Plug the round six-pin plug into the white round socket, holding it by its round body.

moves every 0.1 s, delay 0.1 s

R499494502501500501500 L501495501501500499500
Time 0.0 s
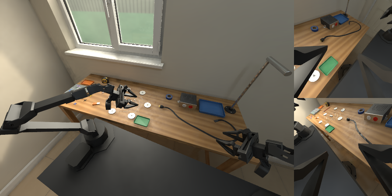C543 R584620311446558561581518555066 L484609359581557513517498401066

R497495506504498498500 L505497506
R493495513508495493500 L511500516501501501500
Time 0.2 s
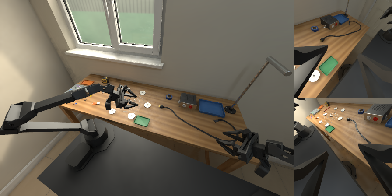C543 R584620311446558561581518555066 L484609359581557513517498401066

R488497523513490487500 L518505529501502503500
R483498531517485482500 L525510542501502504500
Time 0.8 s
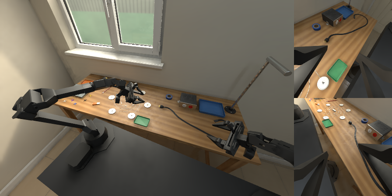C543 R577624323449560562565480573066 L494618376575566509511501401066

R477503540522479474500 L537530554498506509500
R477502539521479473500 L536533553498507509500
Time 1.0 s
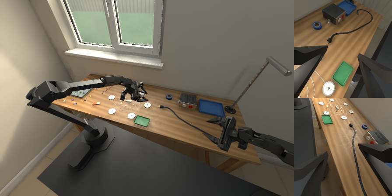C543 R573626330452561563548458577066 L501626387570571505507500400066

R477502538521478473500 L536535550498507510500
R477502536521477472500 L536538549498508510500
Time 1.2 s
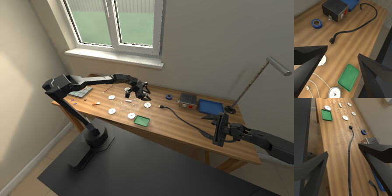C543 R571628335453562563535447577066 L505630393567574502504499400066

R478502536522477473500 L536542543497510510500
R478502535521478473500 L535546538496512510500
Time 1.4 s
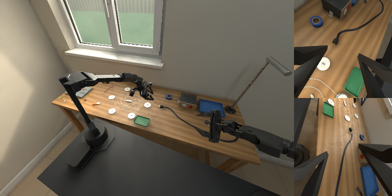C543 R567630341455562564510433573066 L512639401561579496498497400066

R478501534521477472500 L531546529495512510500
R479501533520477472500 L526543521494511508500
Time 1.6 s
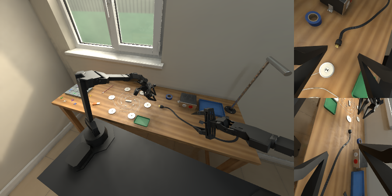C543 R565632345457563565496427568066 L516646405556582491493494400066

R479501532520477471500 L521535513496508506500
R480501532519477472500 L517525507498505502500
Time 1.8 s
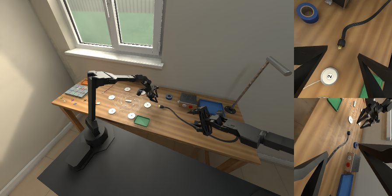C543 R561634351459563566469422555066 L520656409550585483487488402066

R481500530518478473500 L513514504
R483499528517479475500
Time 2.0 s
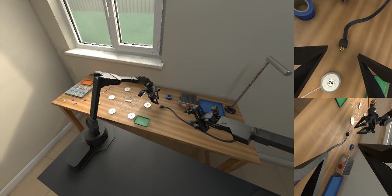C543 R559635354460563567455423546066 L521659409549585481486487402066

R485497523514484480500
R487495519512487484500
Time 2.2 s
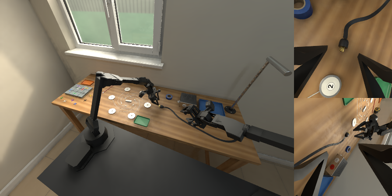C543 R557637359462563567437429531066 L522661409548585481485486402066

R490493514509491489500
hold
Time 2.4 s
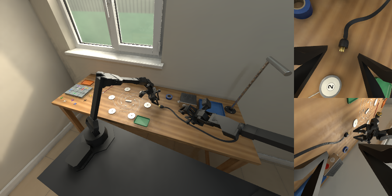C543 R555637361463563568430433524066 L522661409549585481485486402066

hold
R496490504
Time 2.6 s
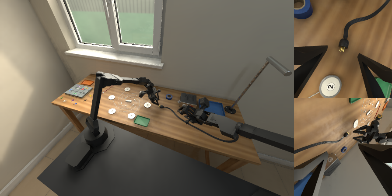C543 R555637362463563568428434522066 L522661409549585481485486402066

hold
hold
hold
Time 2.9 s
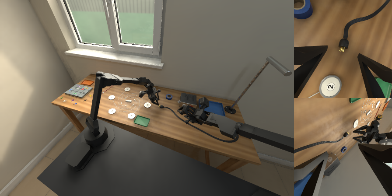C543 R555637362463563568428434522066 L522661409549585481485486402066

hold
L509499501501501498484
L512506498501502498476
L515512496500502498500
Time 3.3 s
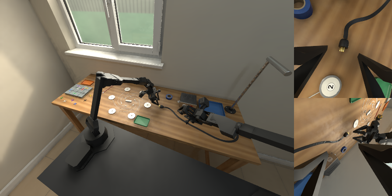C543 R555637362463563568428434522066 L522662409549585481485486402060

L516514496
L516512498
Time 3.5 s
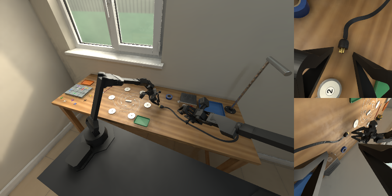C543 R555637362463563568428434522066 L523665408548585480484486402042

L514509500501500498500
L512504501
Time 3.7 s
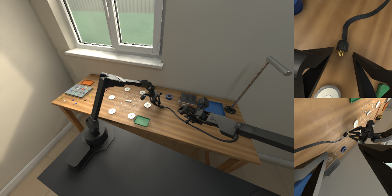C543 R555637362463563568428434522066 L525669407548585478483485403042

L510501502
L508498502
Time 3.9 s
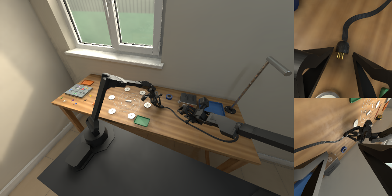C543 R555637362463563568428434522066 L526670407548585478483485403042

L507496502501500498460
L507494502501500498460
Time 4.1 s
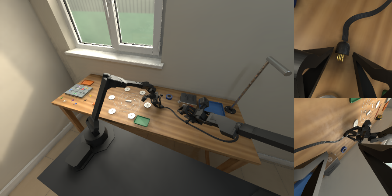C543 R555637362463563568428434522066 L527671406548585478483485403042

L506493503501500498460
hold
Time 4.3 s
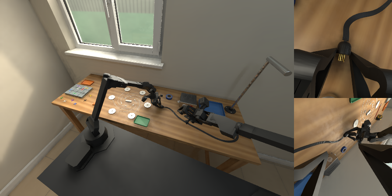C543 R555637362463563568428434522066 L527672406548585478483484403027

L506492502
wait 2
R494492508506494494500 L506479502503500497500
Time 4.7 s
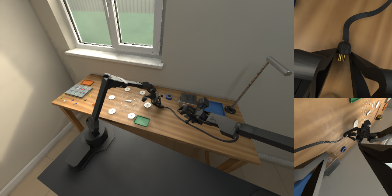C543 R555637362463563568428434522066 L527672406548585478483485403026

R490494515510488487500 L507465503504501496500
R486497523515481477500 L507450502502503496500
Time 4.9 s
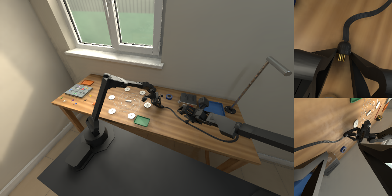C543 R555638363464563569425437518066 L527672406548585478484484403026

R482498528518476471500 L507437501499507496500
R479499531520473466500 L508435495493512498500
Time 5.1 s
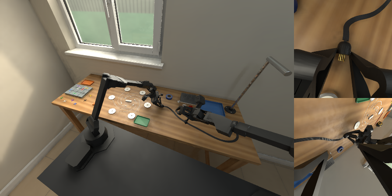C543 R553639366465563569415447505066 L527667406547585477482484403026

R477499532521471464500 L507441489489516501500
R477499532522470462500 L509453483488518502500
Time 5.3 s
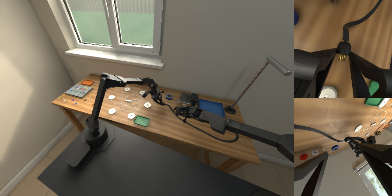C543 R550640371466562570407466486066 L528659405546584470476479405026

R478498531522470461500 L510472479488518504500
R479497529522470461500 L512487479491515503500
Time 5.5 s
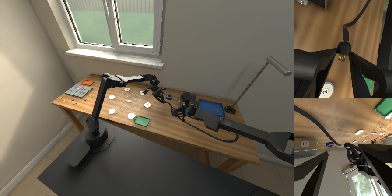C543 R547642375468562572406490466066 L529652402541582459467471410026

R479496528522471461500 L512494481494511502500
R480496526522471461500 L510496488
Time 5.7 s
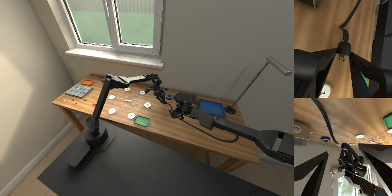C543 R544644380469561573415516451066 L530652399534580451461465415026

R481496525521472461500
R483495521520475464500 L504493499
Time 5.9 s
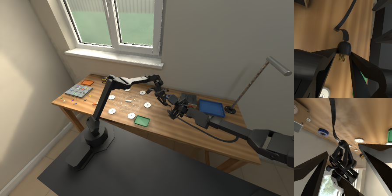C543 R541645384471559575435546439066 L532653396532580449458463417026

R485493518517480470500
R486492516513487480500
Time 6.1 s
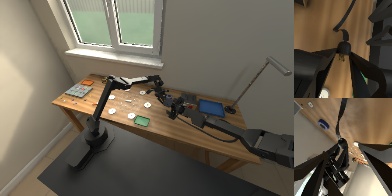C543 R540646386472558577450559437066 L532653396532580448458463417026

R487491514509492489500
R489490510
